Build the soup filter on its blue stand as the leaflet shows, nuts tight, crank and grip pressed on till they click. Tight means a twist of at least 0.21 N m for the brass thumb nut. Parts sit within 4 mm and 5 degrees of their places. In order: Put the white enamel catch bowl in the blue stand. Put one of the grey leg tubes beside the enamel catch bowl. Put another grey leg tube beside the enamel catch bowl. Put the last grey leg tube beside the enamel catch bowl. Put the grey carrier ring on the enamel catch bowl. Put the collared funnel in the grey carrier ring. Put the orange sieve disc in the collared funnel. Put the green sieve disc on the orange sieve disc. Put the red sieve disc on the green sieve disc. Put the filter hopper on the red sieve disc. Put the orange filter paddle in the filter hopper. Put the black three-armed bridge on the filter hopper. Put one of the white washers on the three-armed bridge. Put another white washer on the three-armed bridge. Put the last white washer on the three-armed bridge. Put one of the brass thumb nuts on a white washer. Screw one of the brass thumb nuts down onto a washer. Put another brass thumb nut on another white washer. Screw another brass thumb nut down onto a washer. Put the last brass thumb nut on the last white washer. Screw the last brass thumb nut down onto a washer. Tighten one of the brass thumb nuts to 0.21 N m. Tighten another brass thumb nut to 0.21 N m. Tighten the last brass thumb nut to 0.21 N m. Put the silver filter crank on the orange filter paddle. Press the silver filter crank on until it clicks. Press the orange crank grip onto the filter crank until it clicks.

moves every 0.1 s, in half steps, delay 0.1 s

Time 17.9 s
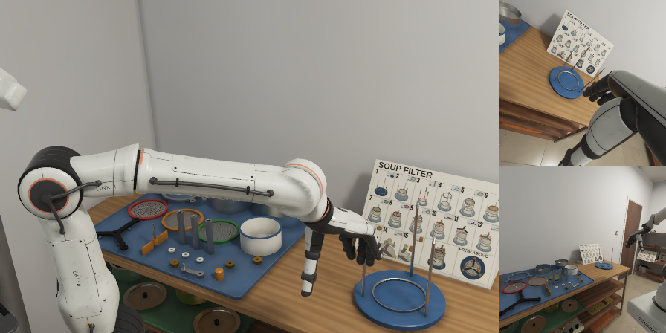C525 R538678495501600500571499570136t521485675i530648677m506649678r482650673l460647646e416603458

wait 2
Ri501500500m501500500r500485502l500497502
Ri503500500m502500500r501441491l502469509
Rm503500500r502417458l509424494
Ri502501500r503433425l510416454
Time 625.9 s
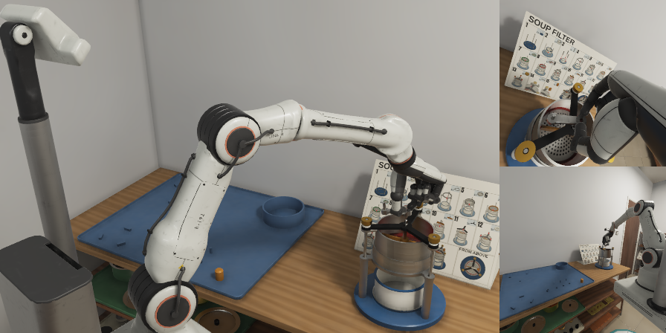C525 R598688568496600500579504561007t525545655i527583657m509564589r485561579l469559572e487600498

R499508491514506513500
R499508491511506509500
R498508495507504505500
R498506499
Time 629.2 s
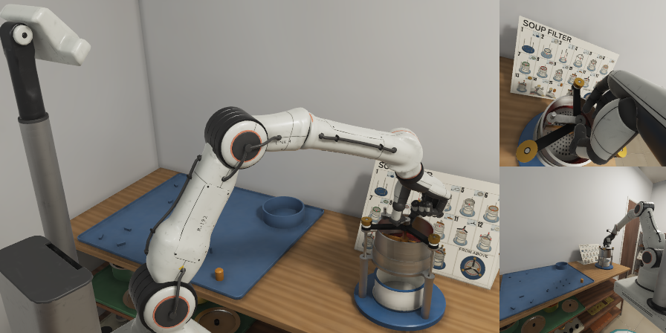C525 R598693567488599509582504557014t524542655i524591656m509562605r486558591l469556582e489601497

R496496500485498483500r500499502l500500502
R496498500489498485500
R498498499493500491500
hold
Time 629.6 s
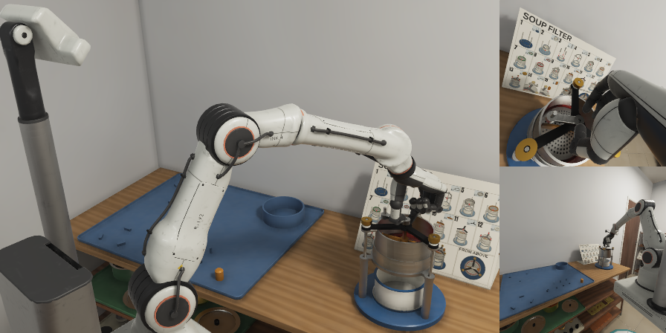C525 R598692567499600501582500558014t524542655i524591656m509562605r486557594l469556584e485599497

hold
hold
hold
Rt500504500i500496500
Rt500505500
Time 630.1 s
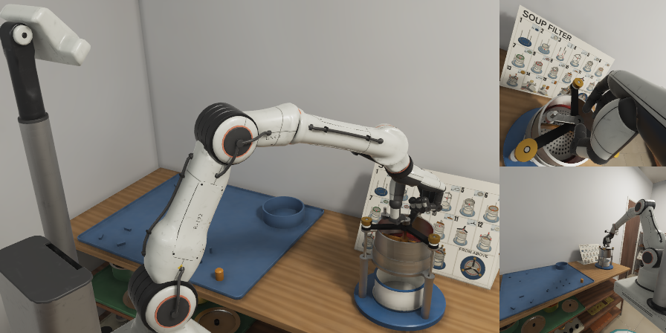C525 R598692567500600500582500557012t524543655i525591656m509562605r486557594l469556585e485599497

Ri500495500
Rt500503500i500495500
Ri501495500
Rt500502500i501495500
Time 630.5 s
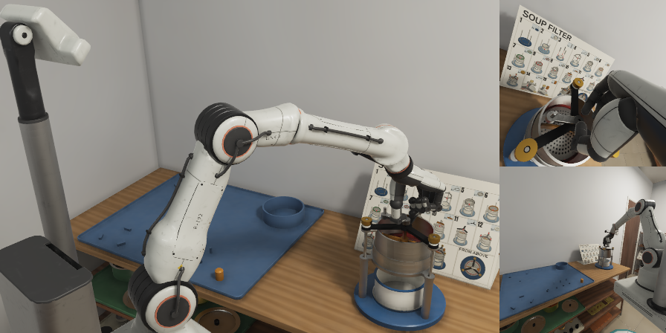C525 R598692567500600500582501557004t524548655i525584657m509562605r486557594l469556585e485599497

Rt500503500i501495500
Rt500504500i500495500
Rt500504500i500495500
Rt500504500i500495500
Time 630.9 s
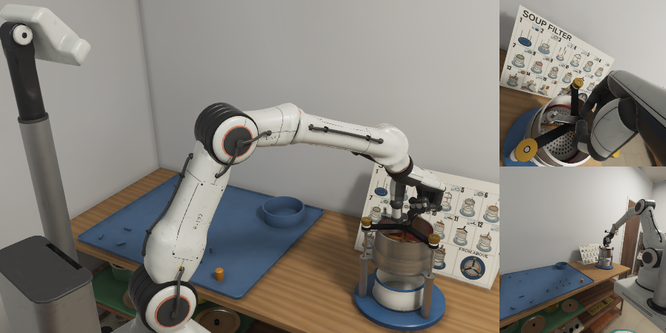C525 R598692567500600500582501557000t524552655i526578657m509562605r486557594l469556585e485599497

Rt500504500i501495500m499500501
Rt500504500
Rt500505500
Rt500501499
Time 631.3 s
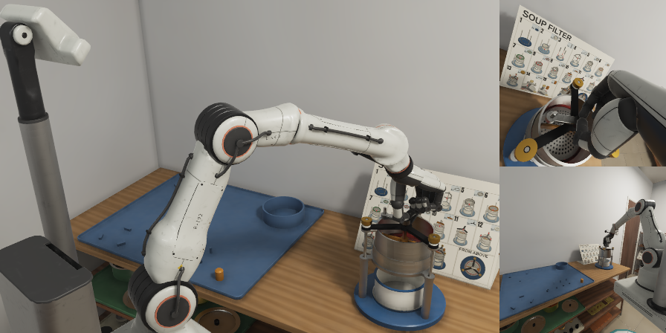C525 R598692567500600500582500557000t524556655i527575657m509562605r486557594l469556585e485599497

Rt500502498i500497498m500500499r500500499l501500499
Rm500500496r500500496l501500497
Rm500500495r500500496l501500496
R498500499m500500495r500500496l500500496
R498504499m500500496r500501497l500501497
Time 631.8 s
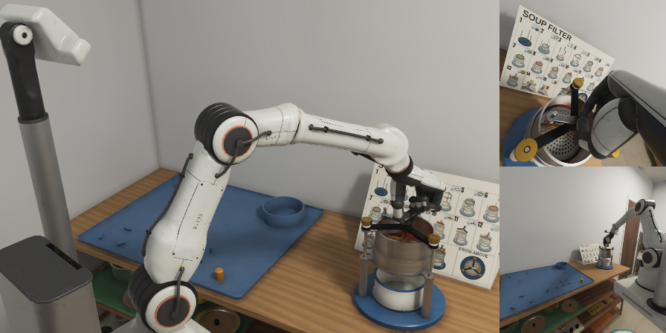C525 R598693567500600500582500557000t524556654i527574656m509562600r486557589l470556580e485599497

R498510499m500500497r500501497
R496514498
R496516498
R496518498t501506498i501496499m500500499l500500499
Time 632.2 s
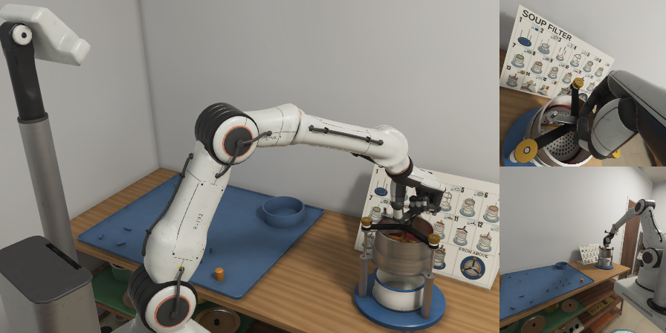C525 R598693567500600500582500557000t524556654i527573655m509562598r486558587l470557579e486599497

R496520498t501508497i501494498m500501496r499501497l500501497
R494522498i501493498m500500496r500501496
R494522498m500500496r500501496l501501497
Rm500501496r500501497l501501497
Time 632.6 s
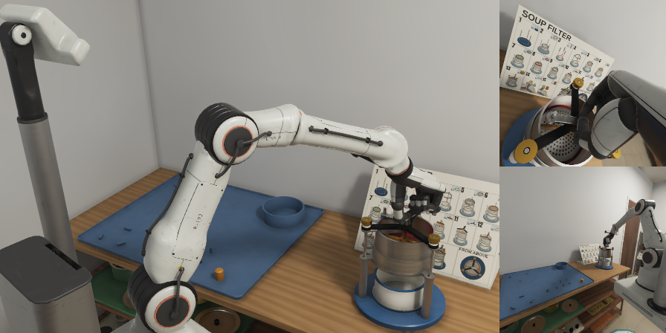C525 R598693567500600501582499557000t524557653i527572655m509563593r486559583l469558575e486600497

Rr499501497l500501497
R494524498m500501497r499502498
Rr500502498
hold
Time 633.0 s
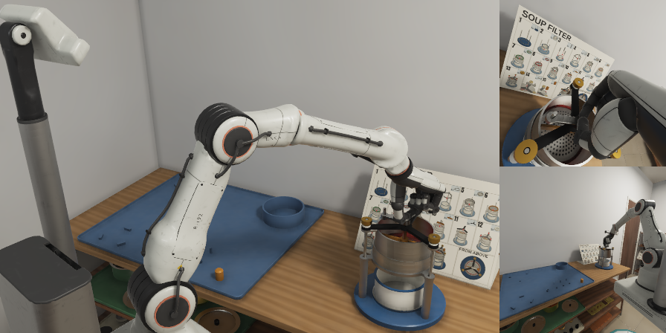C525 R598694567500600501582499557000t524557653i527572654m509564589r486561580l469559572e486600497

Ri501495499r500501499
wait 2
R496506498500500500500t501506498
R494512498499500502500t500499500i499504501m500498504r500498503l501499502
R494506498t500488501i497516501m500499506r500498505l501498505
R496496498497498501500t500481503i497522502m500499514r500497512l501497511
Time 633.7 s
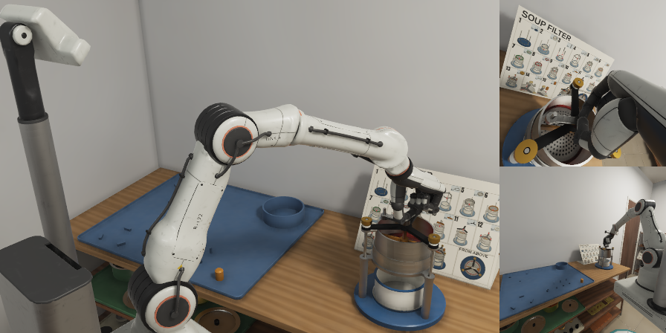C525 R598694567500600501582500557000t524556653i527574654m509563591r486560581l469558574e486600497

R498478499t500480504i497521502r500498510
R498462499t500485503
R499458497t500496499i500503500m500500503r500500503l500500502
R499466497t500502498i500499500
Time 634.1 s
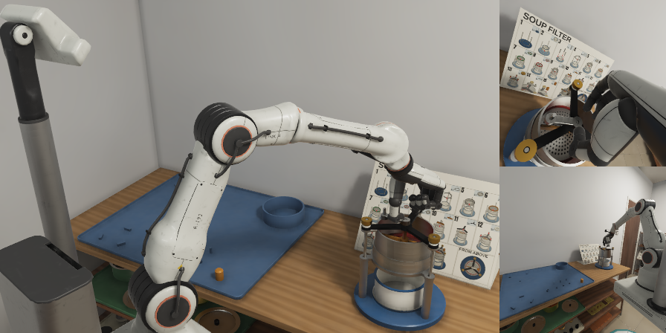C525 R598690567500600500582500558023t524535657i524596656m509562604r486557592l470556583e485599497

R498480499
R498492499
Rt500501500l501500500
hold
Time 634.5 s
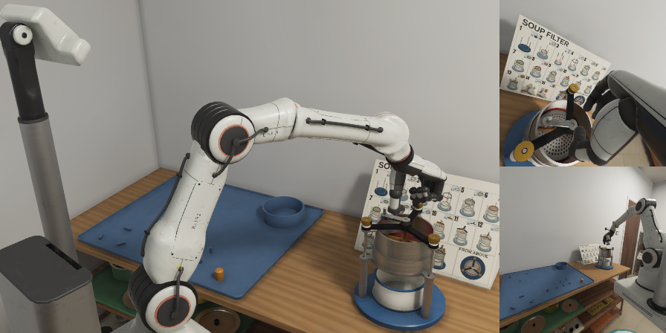C525 R598685567500600500581500558020t524537655i524596656m509562605r486558594l470556584e484599497

Ri500500501
Rt500497505i500504506m499500506
Rt500483517i501522519m498505530
Rt500464521i506540520m498537560
Rt500458514i508542511m500572561
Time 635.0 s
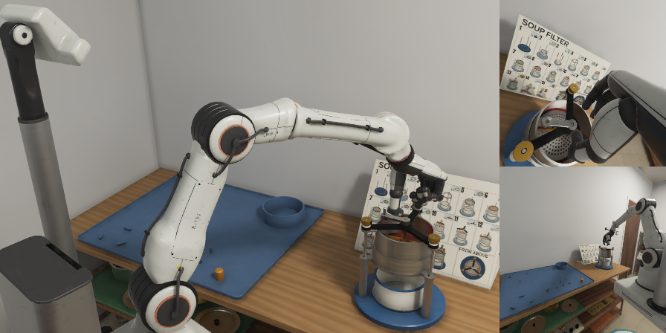C525 R598685567500600500582500558041t524526668i524613672m507563628r486558594l470556584e484599496

Rt497466503i508523502m502575536
Ri504508499m502544508
Ri502503499m501520500
hold
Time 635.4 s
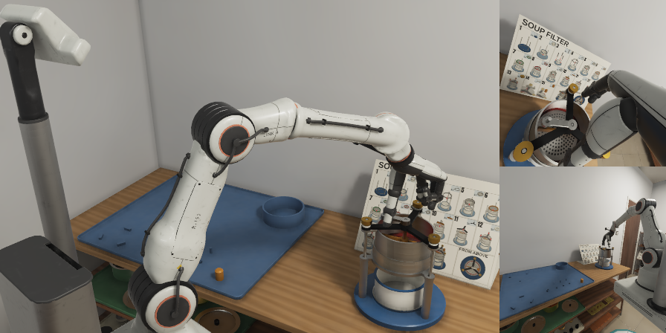C525 R598685567500600500581500558136t522485675i533646678m509645678r486558594l470556584e484599496

hold
Ri500501500
hold
hold
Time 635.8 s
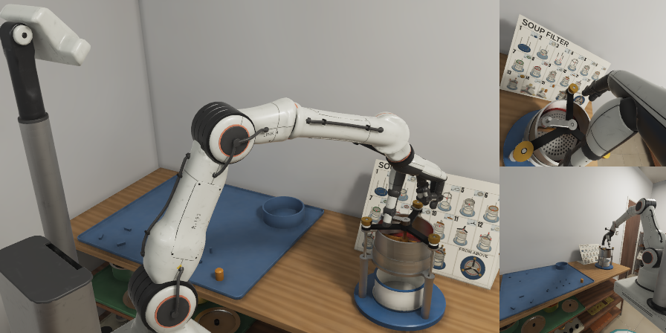C525 R598685567500600500582500558136t521484675i534649677m509649678r486558594l470556584e484599496

R496480498t500507502i500498501m500497500
R490462504t500513502i500493501m500492500
R464464524t500515501i500488501m500489500
R437484545500498500500t500510500i500489500m500489500
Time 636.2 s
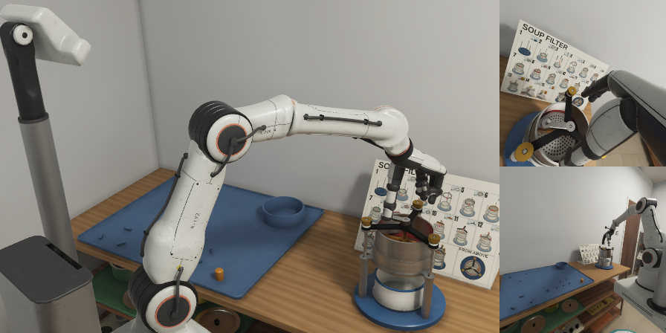C525 R596680568500600500582500558126t521495677i533642679m509643678r486558594l470556584e483598496

R415498562t500508499i500491499m500488500
R402504567500498500500t500510500i500490500m500488500
R393512563500496500500t500511500i500489500m500488500
R392520554t500512500i500488500m500488500
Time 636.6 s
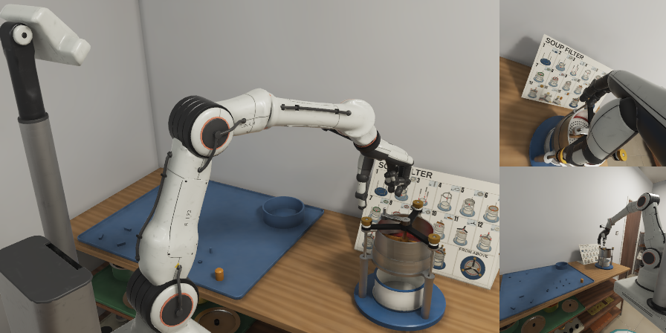C525 R575681583501600500580500559094t522510677i533625678m509625678r486558594l470556584e471594496

R390532540499496502500t500510500i500489500m500488500
R389544527t500509500i500489500m500488500
R393554511502496501500t500509500i500488500m500488500
R396560499t500509500i500488500m500488500
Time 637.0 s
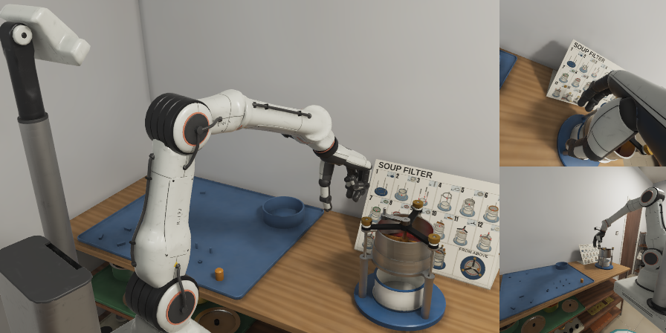C525 R551690590501600500579499561066t522522677i533610678m509609678r486558594l470556584e462592492

R396566493t500509500i500488500m500488500
R398566494499496502500t500510500i500494500m500494500
R396568495t500499500i500499500m500499500
R398566496t500503499i500496499m500497499r500500499l500500499
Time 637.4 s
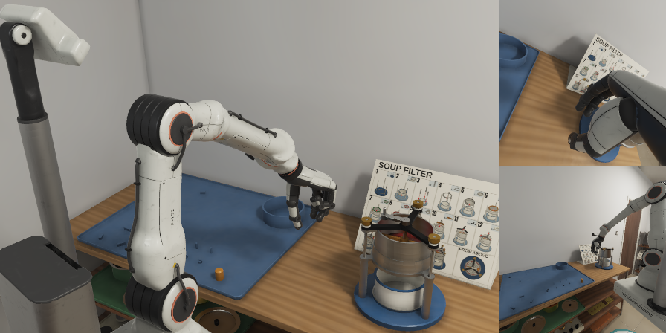C525 R528705589501600500578499563046t522532677i533600678m509599678r486558594l470556584e456590488

R396564499501498503500t500502500i500497500m500498500r500499500l500499500
R392564504501496503500t500503500i500499500m500499500l500500501
R394560509t500506499i500498499m500497499r500500498l500500499
R394558514t500501500i500499500m500499500r500501500l501500500
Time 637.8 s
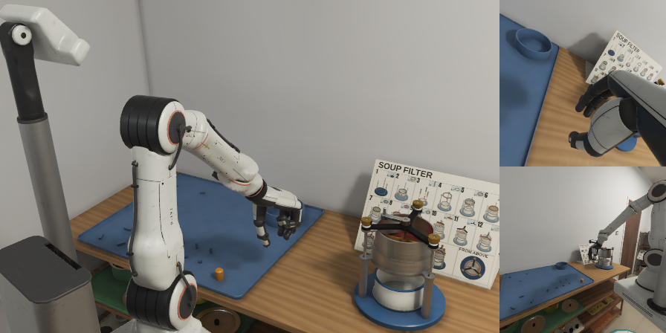C525 R505719590501600500577499564041t522534676i533597678m509597678r486557593l470555584e453590489

R397554517501498503500t500505500i500498500m500498500r500500499l500500499
R403550520t500500501i500501501m500502501r500500501l500500501
R412546519m500501500
R421540519499498502500
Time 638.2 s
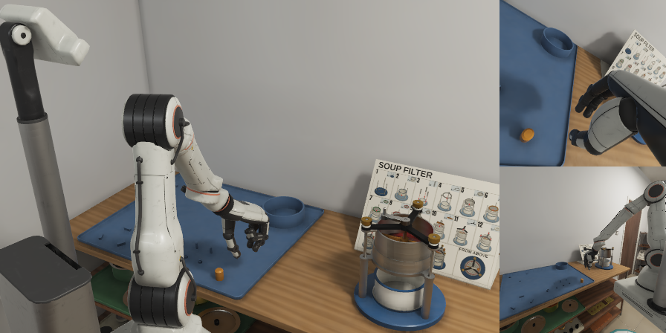C525 R486729594501600500576499565038t522537677i533596678m509596678r486557593l470555584e452591495

R435530516
R448524511501498503500
R462518508
R474512504
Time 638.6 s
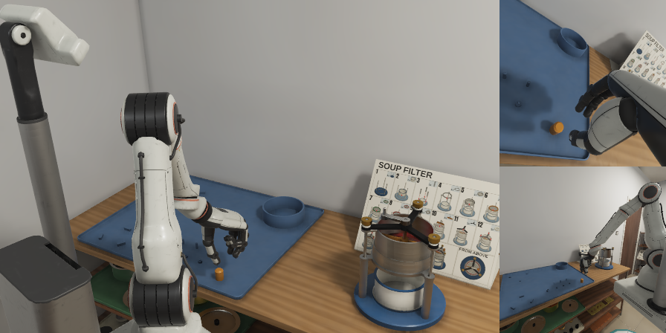C525 R471736598501600500575499566039t522536677i533597678m509597678r486557593l470555585e449593504

R486506503
hold
hold
hold
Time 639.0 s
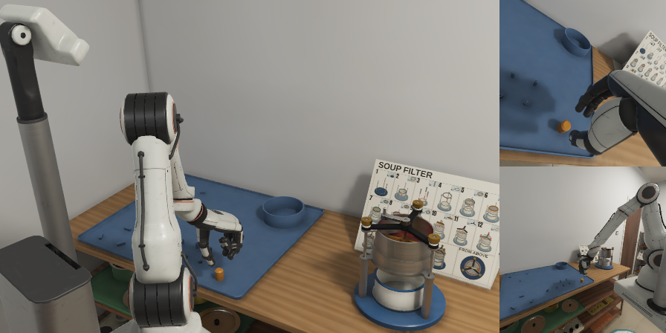C525 R469737598501600500575499566039t522536677i533597678m509597678r486557593l470555585e449594505

hold
hold
R503498497
hold
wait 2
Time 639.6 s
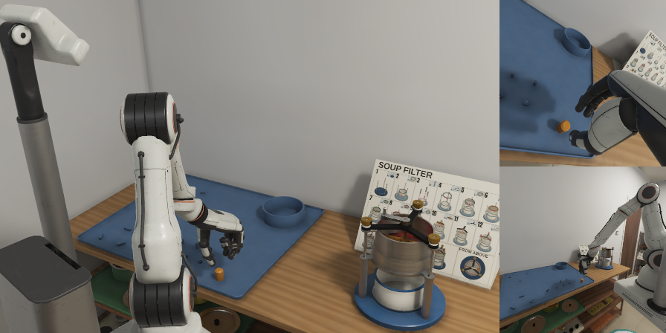C525 R469737598500600500575499566039t522536677i533597678m509597678r486557593l470555585e449594505

R497508501
R493516506
R492526508
R492530508499498502500
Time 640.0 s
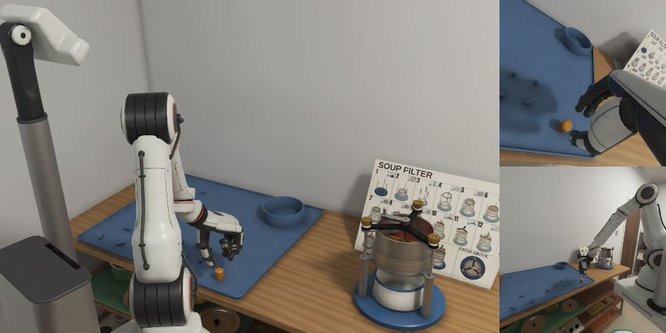C525 R468739599500600500575500566039t522536677i533597678m509597678r486557593l470555585e448595509

R494534504
R497534501
R499530497
R501522498
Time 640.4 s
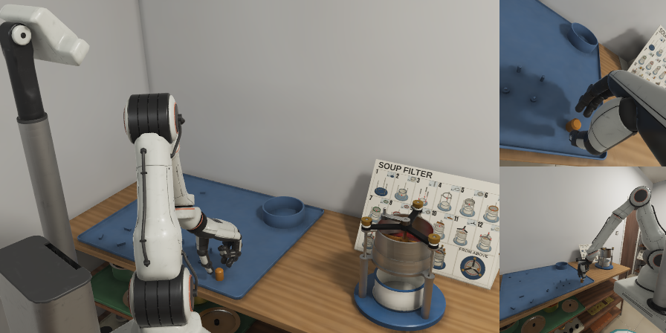C525 R467747600500600499575501566039t522536677i533597678m509597678r486557593l470555585e448598516

R501514498
R501510498
hold
hold
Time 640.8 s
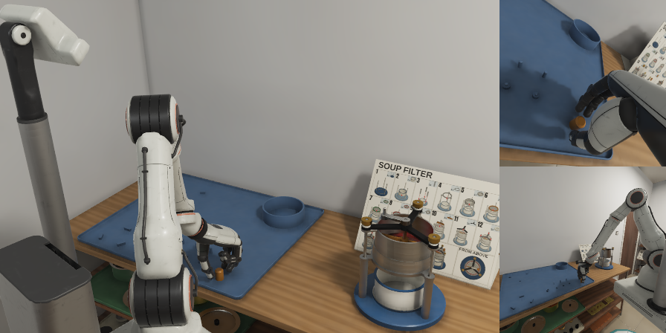C525 R467751600500600500575501566039t522536677i533597678m509597678r486557593l470555585e448599518

hold
Rt500507499i500494499m500495500
hold
Rt500506500i500495500m500495500
Rt500503500i500496500m500495500
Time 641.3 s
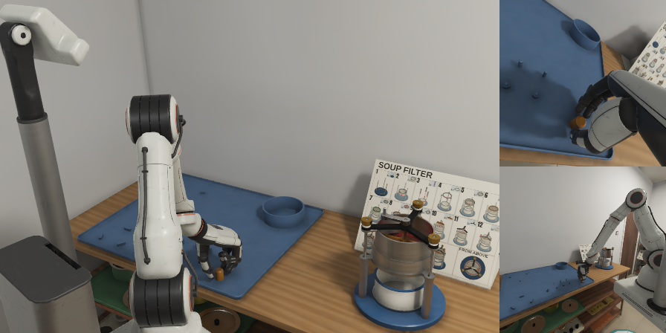C525 R467750600500600500575500566030t522541676i533592678m509593678r486557593l470555585e448599518

Rt500503500i500496500m500495500
Rt499504500i500495500m500495500
Rt499504500i500496500m500495500
Rt500499500i500496500m501500500
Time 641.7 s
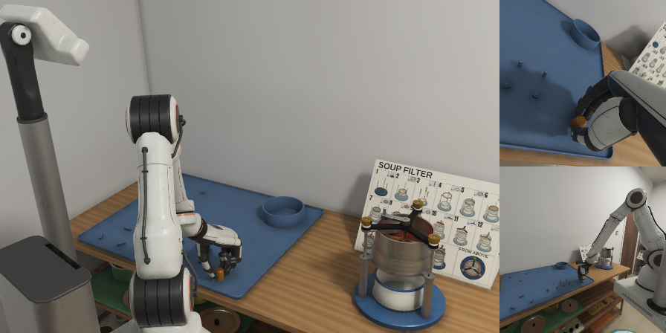C525 R467750600500600500575500566020t521545677i533586678m509587678r486557593l470555585e448599518

Rt500502500i501500500m500499500
Rt501515496i499495498m500494497r500500498l501500498
Rt503528491i498489496m499488495r500500496l501501496
Rt503531488i497486495m499485493r500500496
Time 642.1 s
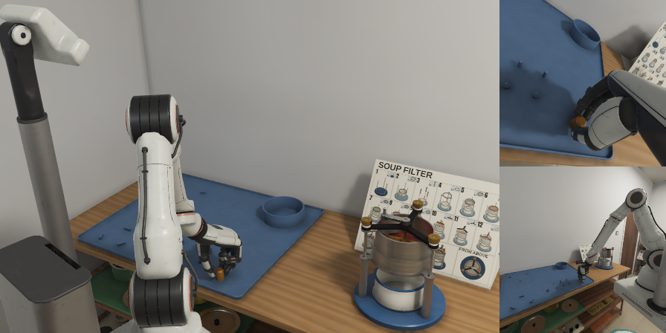C525 R467750600500600500575500566018t521546677i534585678m509586678r486557593l470555584e448599518

Rt503530489i498486495m499484493r500500496l501501496
Rt503530489i497484495m499483493r500500496l501501497
Rr500501496l501501497
Rt503531488m499483492r500501496l500501497
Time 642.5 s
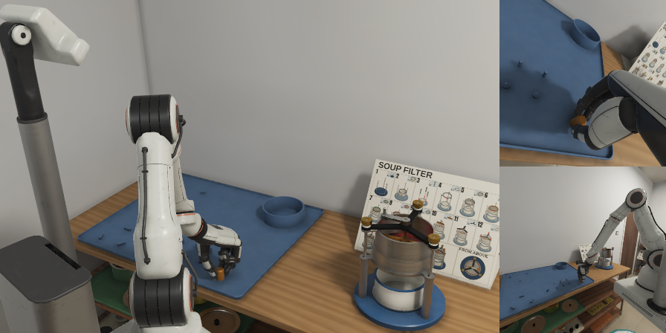C525 R467750600500600500575500566015t522548676i534584678m509586678r486557587l470557579e448599518

Ri497484494r499501496l500500497
R501496498r499501496l500501497
R503490497r499501497l500501497
R506482496r500502498
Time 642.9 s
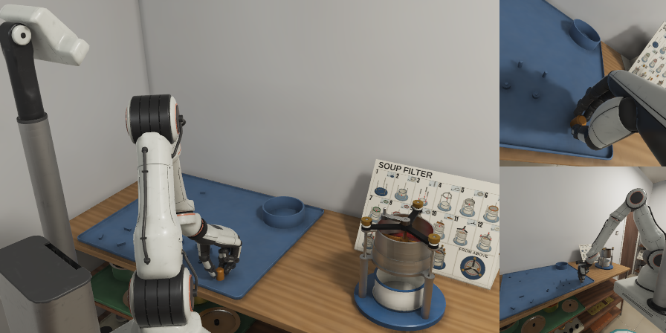C525 R467750600500600500575500567015t522548676i533584678m508585678r486558582l470558574e448599517

R508474497r500502498l500501498
R526464494
R556454487
R583442479
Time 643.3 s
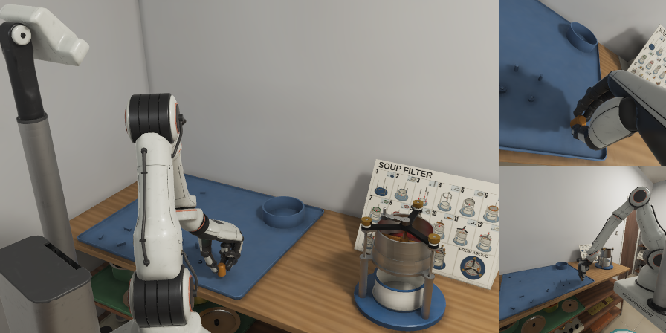C525 R472744599500600500575500566015t522548676i533584678m508585678r486560580l469560572e450595510

R597434476500498500500t502534487m500483492r499501499
R603430476
R606428475
R603430476
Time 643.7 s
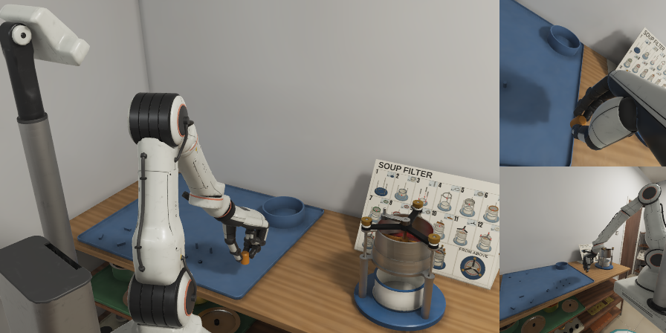C525 R493730595499600500574501567015t522548676i533584678m509585678r485561579l469560572e454591496

R599432477499498497500
R594436477
R591436480499498497500
R589438479498498499500
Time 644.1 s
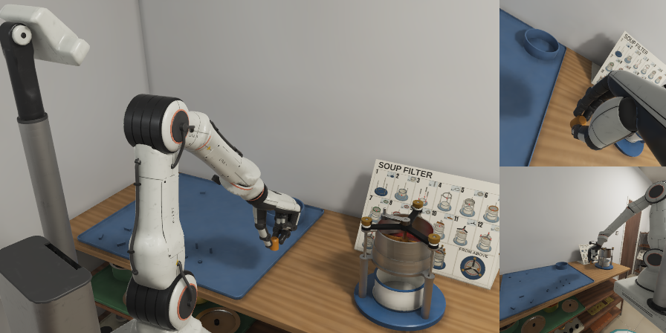C525 R514715590500600500573500568015t522548676i533584678m509586678r485561579l469560572e455590488

R592436478
R593436476500498500500
R597434476
R603430476499498497500
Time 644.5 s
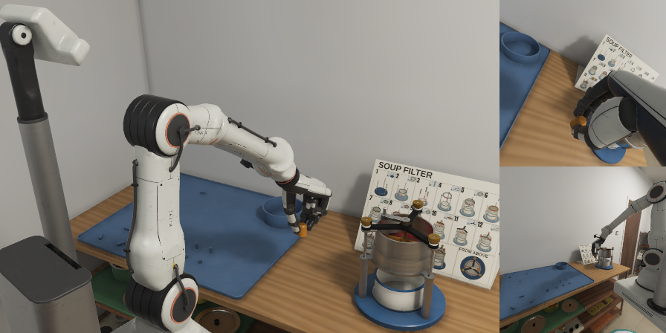C525 R535702586499600500572501569015t522548676i533584678m509585678r485561579l469560572e457590487

R606428475499498497500
R606426475
R602430476501498498500
R596434478
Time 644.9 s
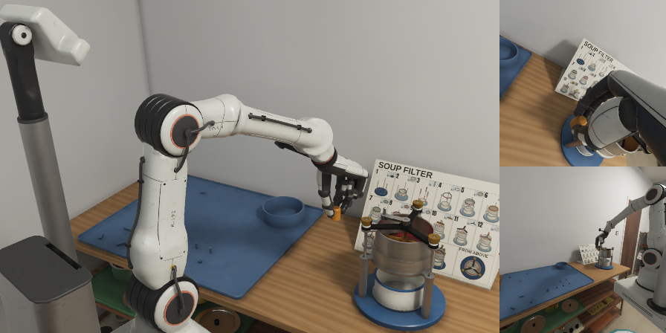C525 R558686581499600500571500570015t522548676i533584678m509585678r485561579l469560572e463591490

R587444480499498497500
R577454483
R563474485
R552496485
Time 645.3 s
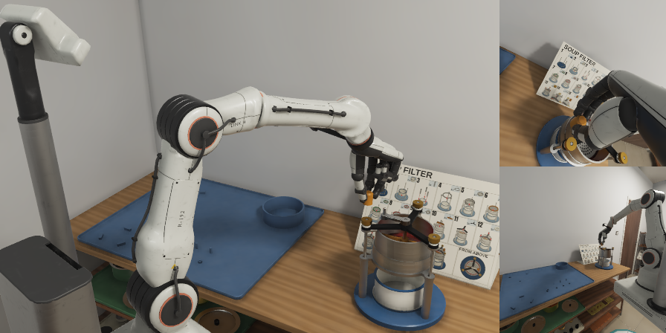C525 R576675577500600500570500571015t522548676i533584678m509585678r485561579l469560572e472594493

R540508489
R526510494
R515504495501500498500
hold
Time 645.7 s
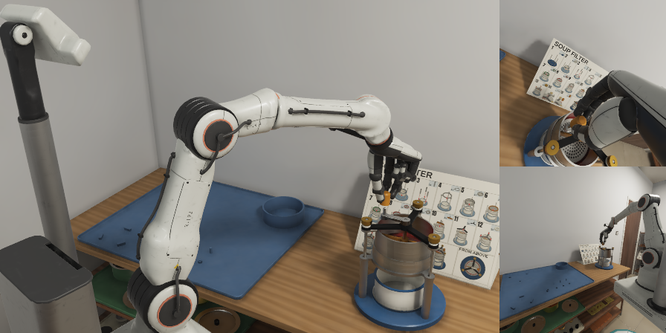C525 R584676575500600500570500571015t522548676i533584678m509585678r485561579l469560572e477595495

R499498497
hold
hold
hold
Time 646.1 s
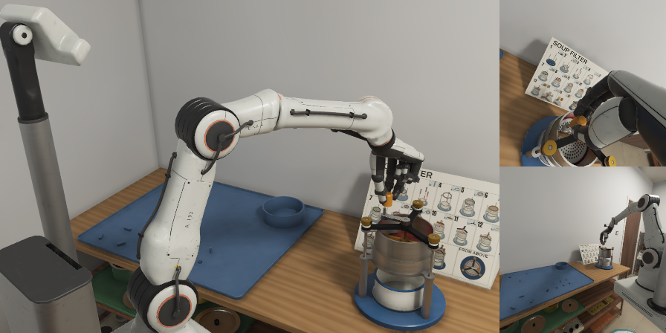C525 R585677575500600500570500571015t522548676i533584678m509585678r485561579l469560572e477596495

hold
R496498498
hold
R496498498
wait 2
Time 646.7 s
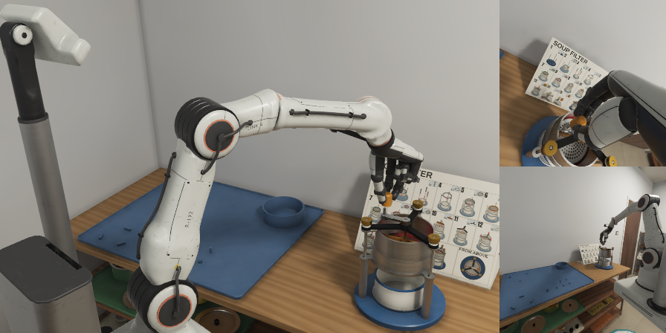C525 R584677575500600500570500571015t522548676i533584678m509585678r485561579l469560572e477595495

hold
R494500498502500501500
R492504499504500502500
R494506500
R498506499
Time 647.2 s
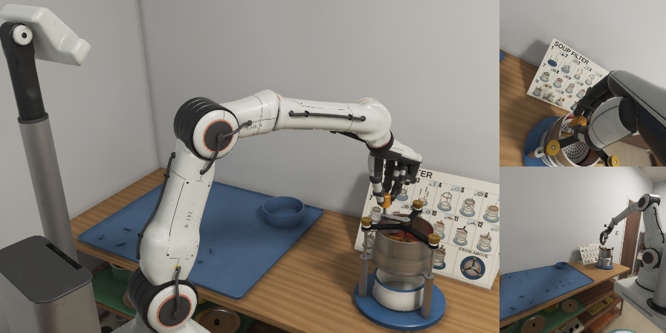C525 R583678575500600501570499571015t522548676i533584678m509585678r485561579l469560572e476595495

R499508497
R499510497
R499510497
R498508499
